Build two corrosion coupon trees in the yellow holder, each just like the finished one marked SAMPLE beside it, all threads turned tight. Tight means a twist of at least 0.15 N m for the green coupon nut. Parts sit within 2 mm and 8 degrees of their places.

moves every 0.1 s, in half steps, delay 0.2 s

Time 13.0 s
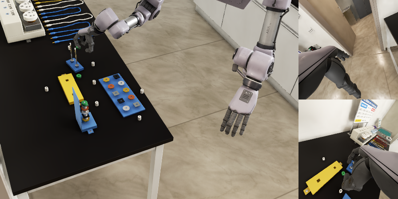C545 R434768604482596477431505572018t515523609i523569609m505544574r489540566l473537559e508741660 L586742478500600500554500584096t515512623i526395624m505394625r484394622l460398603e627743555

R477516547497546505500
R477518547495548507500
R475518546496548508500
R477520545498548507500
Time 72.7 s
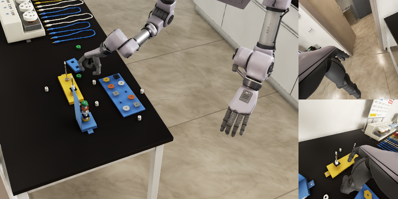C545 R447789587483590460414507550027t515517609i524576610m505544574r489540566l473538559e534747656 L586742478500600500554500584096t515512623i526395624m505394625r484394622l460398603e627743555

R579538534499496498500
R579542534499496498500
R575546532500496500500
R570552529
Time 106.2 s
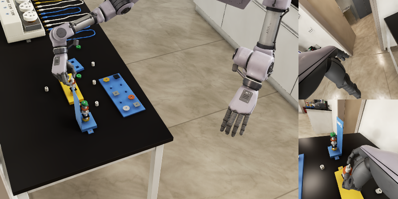C545 R424794577543590494471507405015t515525609i523567610m505544572r489540564l473537558e477722637 L586742478500600500554500584096t515512623i526395624m505394625r484394622l460398603e627743555

R507462499499500498500t500499500i500502500r500500501
R541478493499492498500t500495500i500505500
R580494487500482500500t500493501i500506500
R599508482499476498500
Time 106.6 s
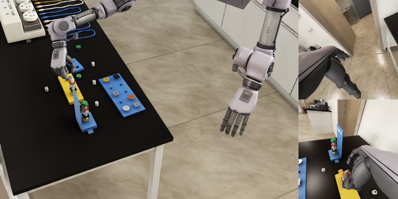C545 R425785576543590494472507404016t515525608i523568610m505544574r489540566l473537559e478724645 L586742478500600500554500584096t515512623i526395624m505394625r484394622l460398603e627743555

R601516482499476498500t500498500
R599522482500476500500
R597524483502476499500
R599524482500478497500
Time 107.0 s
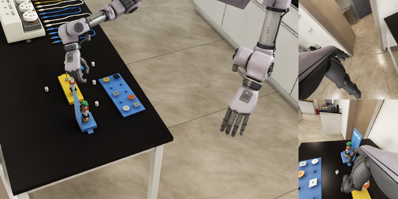C545 R446787573543590501488507401024t515519609i523573610m505544574r489540566l473537559e488732649 L586742478500600500554500584096t515512623i526395624m505394625r484394622l460398603e627743555

R596526482499478498500
R594530483500476500500
R596532482500476500500
R597534483500476500500
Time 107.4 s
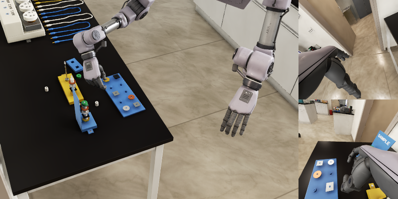C545 R467792570542590509506507400024t515520609i523573610m505544574r489540566l473537559e500739647 L586742478500600500554500584096t515512623i526395624m505394625r484394622l460398603e627743555

R593536484500478500500
R590542484502478499500
R585548485502478499500
R564546487500482500500
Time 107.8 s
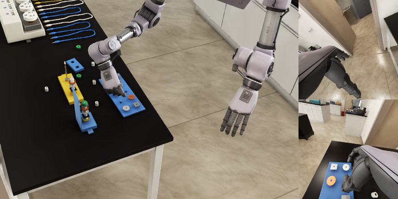C545 R488800566540590516523507403024t515520609i523573610m505544574r489540566l473537559e515745640 L586742478500600500554500584096t515512623i526395624m505394625r484394622l460398603e627743555

R538542493501486502500
R516532497501492502500
R504522499
hold
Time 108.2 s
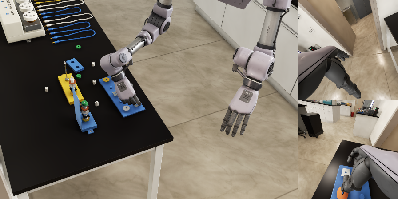C545 R500810564538590522535508407024t515520609i523573610m505544574r489540566l473537559e522746634 L586742478500600500554500584096t515512623i526395624m505394625r484394622l460398603e627743555

hold
hold
hold
hold
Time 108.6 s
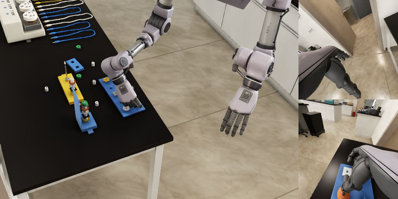C545 R501812564538590522535508407024t515520609i523573610m505544574r489540566l473537559e522746633 L586742478500600500554500584096t515512623i526395624m505394625r484394622l460398603e627743555

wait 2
R498512501
R498522501t500503500i500498500
R500522500t500506500i499495500
R502516499
R500508500i499495500
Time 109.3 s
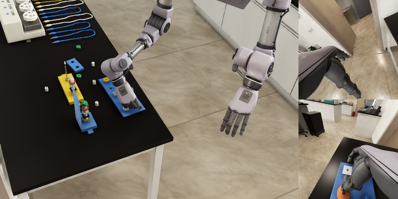C545 R500815564538590522535508407021t515522609i523571610m505544574r489540566l473537559e522746632 L586742478500600500554500584096t515512623i526395624m505394625r484394622l460398603e627743555

Ri499495500
Ri499495500
Rt500501500
Rt500503500
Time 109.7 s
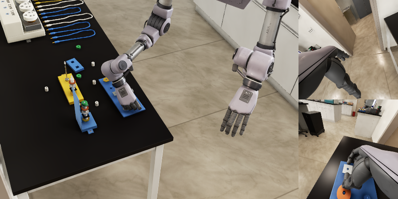C545 R500816564538590522535508407014t515526609i522565610m505544574r489540566l473537559e522746632 L586742478500600500554500584096t515512623i526395624m505394625r484394622l460398603e627743555

Rt500500499
Rt501501498i500497498m500500499r500500499
Rt500501499m500500497r500500497l500501498
R500500500i500496499l500500498
R500490500t500502500m500500497r500500497l500500497
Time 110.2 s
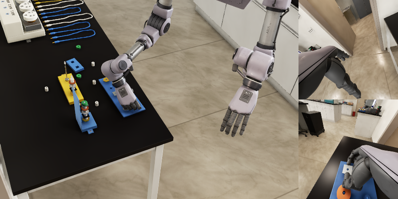C545 R500816564538590522535508407013t516526608i522563609m505544573r489540565l473538559e522746632 L586742478500600500554500584096t515512623i526395624m505394625r484394622l460398603e627743555

R496474501500504500500i500497499m500500497r500501498l500500498
R471452505500520500500r500501498
R442438511500538500500l500501499
R421440517499546498500
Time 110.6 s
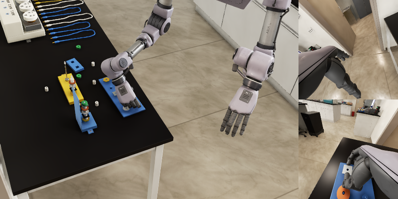C545 R498811564539590519529508405013t515526609i522563610m505544569r489541562l473538556e521746636 L587742478500600500554500584096t515512623i526395624m505394625r484394622l460398603e627743555

R413448519499546498500
R405454520500548500500t500503499i500497499m500500499
R404458518500548500500r500500499l500500499
R404462518499548498500t501505498i500495498m500500498
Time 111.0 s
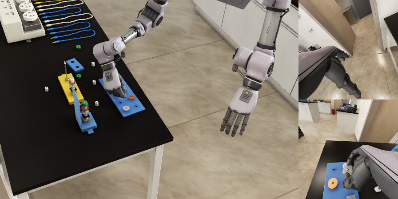C545 R479799568543590505494508400013t515526609i522563610m505544568r489541561l473539555e511743650 L586742478500600500554500584096t515512623i526395624m505394625r484394622l460398603e627743555

R404464518500548500500t501505498r500501498l500501498
R405468520500548500500m500500498
R404468518498548501500
R404470518498546501500
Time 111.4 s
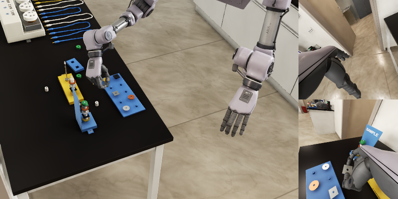C545 R458790571542590489459508409012t515526609i522563610m505544566r488542559l472539553e500737660 L586742478500600500554500584096t515512623i526395624m505394625r484394622l460398603e627743555

R403472520500548500500
R403476520500548500500
R404480518501546502500
R422490515501540502500
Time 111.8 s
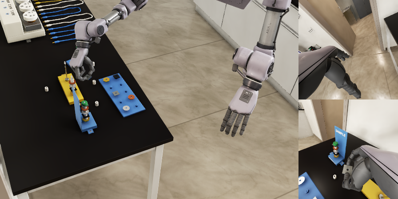C545 R437784575536590475430508429012t515526609i522563610m505544566r488542559l472539553e492732664 L586742478500600500554500584096t515512623i526395624m505394625r484394622l460398603e627743555

R442500511501530502500
R469510507501516502500
R493516501
R502514499t501503499i500496499m500500501
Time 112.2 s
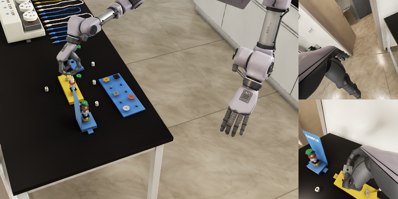C545 R424783577529590468416508446012t515526609i522563610m505544566r488542559l472539553e489731662 L586742478500600500554500584096t515512623i526395624m505394625r484394622l460398603e627743555

Rr500499501l500499501
Rm500500502
Rt500503499
R500500500r500500501l500500501
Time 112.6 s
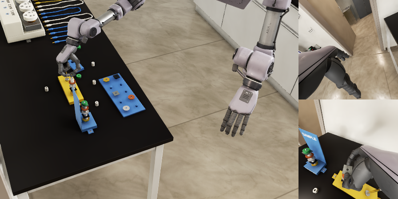C545 R424785577529590468416508446012t516526609i522563610m505544567r488541560l473539554e490731661 L586742478500600500554500584096t515512623i526395624m505394625r484394622l460398603e627743555

R498502501i500497498m500500501
R497504500t500502499m500500501r500500501l500500501
R497506500500498500500m500500502r500500501l500500501
R499508498r500500501
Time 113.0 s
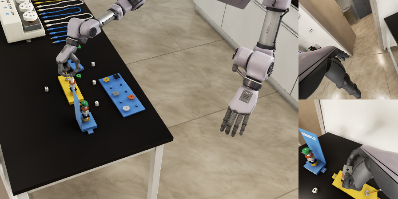C545 R423786577529590468416508446012t515526609i522563610m505544568r488541561l473539555e490732661 L586742478500600500554500584096t515512623i526395624m505394625r484394622l460398603e627743555

R500508500t501503499
R500510500i500496499
R500514500m500500499
R500516500t500502499i500497499
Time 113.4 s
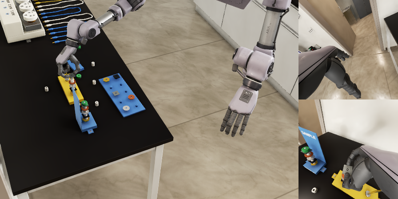C545 R423788577529590468417508446012t515526609i522563610m505544570r489541561l473539555e490732660 L586742478500600500554500584096t515512623i526395624m505394625r484394622l460398603e627743555

R500514500t500501500i500499499
R500510500t500499500i500500499m500500501
R500506500i500501500m500500501
Rt500499500i500502500
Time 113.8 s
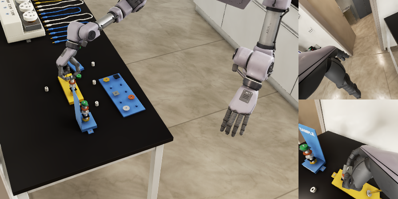C545 R423790577529590468417508446013t515526609i522563610m505544569r489541561l473539555e491733658 L586742478500600500554500584096t515512623i526395624m505394625r484394622l460398603e627743555

Rt500498500i500505500m500500501r500500501l500500501
Rt500495500i501508499m500500503r500499503l500499502
Rt500493500i501509500m500500503r500499503l500499503
Rt500496500m500500503r500499503
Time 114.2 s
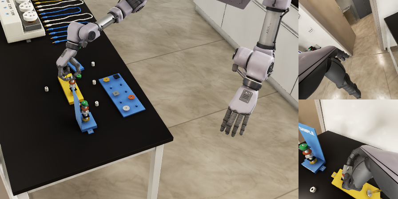C545 R423791577529590468416508446018t515523609i523567610m505544571r489541563l473538556e491733658 L586742478500600500554500584096t515512623i526395624m505394625r484394622l460398603e627743555

Rl500500502
R500496500
R500476500m500500501r500500501
R505456503500502500500t500499500i500501500
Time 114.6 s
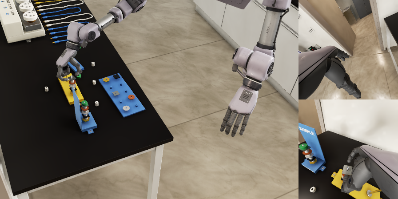C545 R423790577529590468416508446025t515519609i523574610m505544574r489540565l473538559e491733658 L586742478500600500554500584096t515512623i526395624m505394625r484394622l460398603e627743555

R526458523500514500500
R552474542500528500500
R573502555499534498500
R575526555497534500500
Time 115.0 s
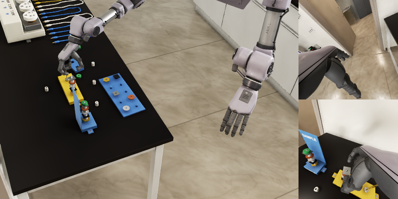C545 R429782582525590466411508455026t515518609i523574610m505544574r489540566l473538559e494731670 L586742478500600500554500584096t515512623i526395624m505394625r484394622l460398603e627743555

R575540555497534500500
R573548552499534498500
R571554553500536500500
R569558550500534500500
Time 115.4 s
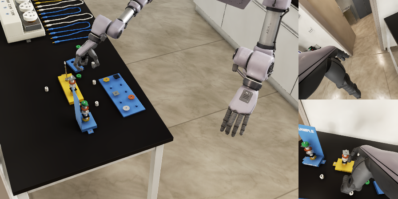C545 R444790593515590459402508479026t515518609i523574610m505544574r489540566l473538559e511734683 L586742478500600500554500584096t515512623i526395624m505394625r484394622l460398603e627743555

R563564546500534500500
R554568541500534500500
R540562530500528500500
R524550517500520500500
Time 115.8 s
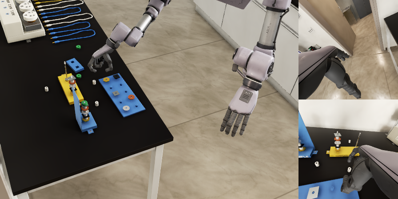C545 R457803603504590457400507506026t515518609i523574610m505544574r489540566l473538559e531738684 L586742478500600500554500584096t515512623i526395624m505394625r484394622l460398603e627743555

R509536505
R503524500500502500500
hold
hold
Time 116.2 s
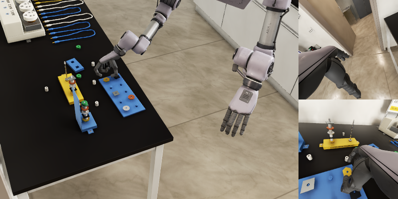C545 R460812605500590456401507515026t515518609i523574610m505544574r489540566l473538559e537740680 L586742478500600500554500584096t515512623i526395624m505394625r484394622l460398603e627743555

hold
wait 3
R498510501
R498520501t500503500i500498500
R500522500t500507500i499494500
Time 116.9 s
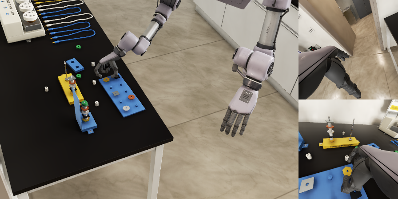C545 R460812606500590457401507515026t515518609i523574610m505544574r489540566l473538559e537740680 L586742478500600500554500584096t515512623i526395624m505394625r484394622l460398603e627743555

R500518500
R500510500i499495500
Ri499495500
hold
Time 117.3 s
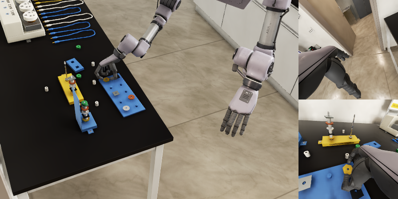C545 R460816606500590456401507515017t515524609i523569610m505544574r489540566l473538559e537741678 L586742478500600500554500584096t515512623i526395624m505394625r484394622l460398603e627743555

R500500500t500501500
Rt500502499
Rt500499499i500498499
Rt501501499i500496498m500500498r500500498l500500499
Rt500500499m500500497r500500497l500500497
Rt500502500m500500497
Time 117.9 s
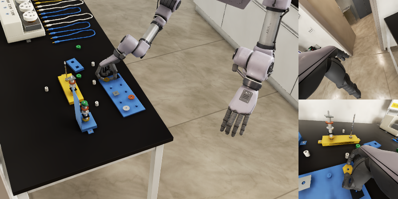C545 R460816606500590456401507515014t515525608i522565610m505544574r489540566l473538559e537741678 L586742478500600500554500584096t515512623i526395624m505394625r484394622l460398603e627743555

R500498500i500497499m500500497r500500497
R500488500m500500497r500501498l500501498
R497474500r500501498
R479450499
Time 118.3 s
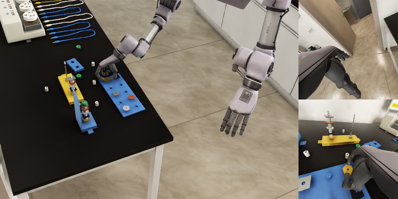C545 R460816606500590456401507515014t515525609i522564609m505544570r489540562l473538556e537741678 L586742478500600500554500584096t515512623i526395624m505394625r484394622l460398603e627743555

R456430497500498500500
R435428493500496500500
R424434492500496500500
R417440493500496500500
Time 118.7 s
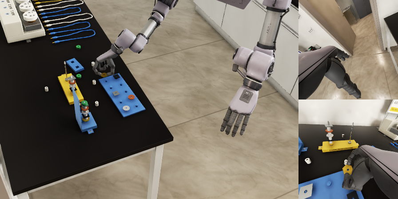C545 R454804605500590456401507514014t515525609i522564609m505544569r489541561l473539555e528738683 L586742478500600500554500584096t515512623i526395624m505394625r484394622l460398603e627743555

R415448494
R411450492500498500500
R411454492500496500500
R413458494
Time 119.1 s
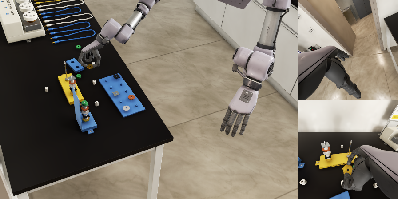C545 R436792604502590456401507511014t515525609i522564609m505544569r489541561l473539555e508731685 L586742478500600500554500584096t515512623i526395624m505394625r484394622l460398603e627743555

R411462492501498502500
R425476494501498502500
R446492497
R473508499
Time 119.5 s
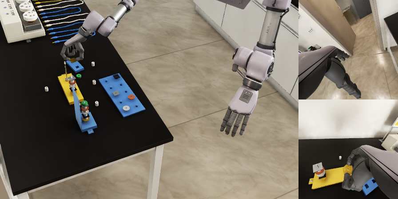C545 R417783602503590457401507509014t515525609i522564609m505544569r489541561l473539555e494726681 L586742478500600500554500584096t515512623i526395624m505394625r484394622l460398603e627743555

R490514498t501502498m500500499r500500499
R500512500500500500500
hold
Rt500502499i500497499
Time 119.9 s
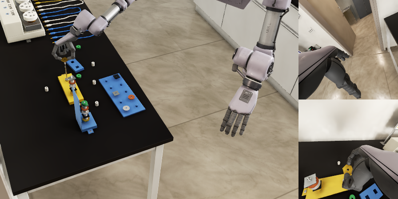C545 R411785601503590457401507509014t515525609i522564610m505544568r489541561l473539555e493727678 L586742478500600500554500584096t515512623i526395624m505394625r484394622l460398603e627743555

hold
hold
R500502500500496500500
R497504500500494500500
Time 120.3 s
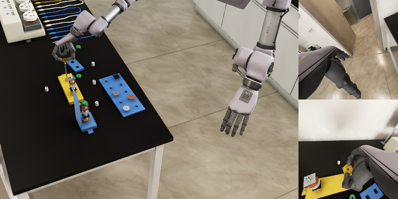C545 R411785602503590457401507508014t516525608i522565610m505544568r489541560l473539555e493727678 L586742478500600500554500584096t515512623i526395624m505394625r484394622l460398603e627743555

R497506500
R500508500
R502510499
R500512500
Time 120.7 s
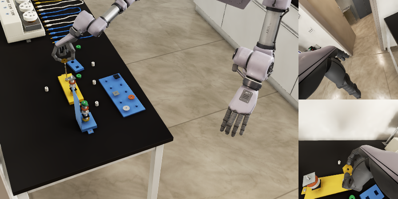C545 R411786602504590457400507506014t516526608i522565610m505544568r489541560l473539555e493728677 L586742478500600500554500584096t515512623i526395624m505394625r484394622l460398603e627743555

R498518501
R500526500
R502538499
R500550500
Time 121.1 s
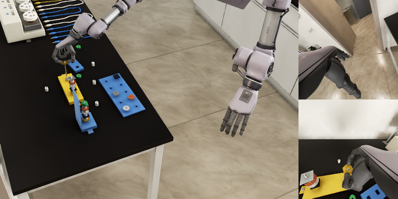C545 R411791602504590457400508506014t516526608i522565610m505544568r489541560l473539555e495730675 L586742478500600500554500584096t515512623i526395624m505394625r484394622l460398603e627743555

R500558500
R500556500
R500558500
R500554500i500496499
